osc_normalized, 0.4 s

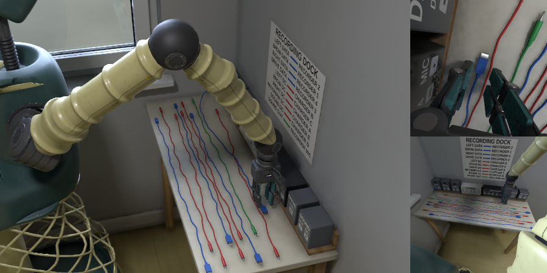R 705 -401 804, 0 0 -100, -99 13 0, 29. Base. Camera 76 -1419 1904, 31 75 -59, 92 -38 0

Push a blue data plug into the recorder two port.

[0.026, 0.009, -0.078, 0.032, 0.243, -0.015, 0.63, 0.000, 0.000, 0.000]
